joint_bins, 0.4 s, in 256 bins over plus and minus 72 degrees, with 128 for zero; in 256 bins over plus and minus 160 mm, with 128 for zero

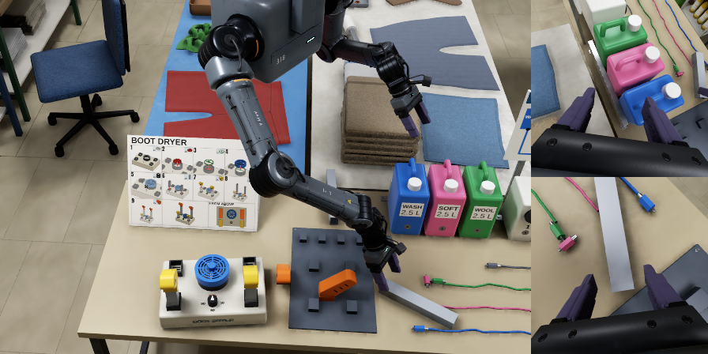R joints 55 23 -100 68 -27 -34 -69, 561 -128 914, 46 5 -89, 12 -99 1, 70. L joints -21 21 1 139 -37 -77 -123, 391 251 1156, 62 6 -79, 8 -100 0, 70. Torso joints 679. Base. Camera 1002 -1203 2383, -47 55 -69, 76 65 0

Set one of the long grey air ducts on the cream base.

125 122 127 114 132 135 124 190 128 128 128 128 128 128 128 191 128 128 128 128
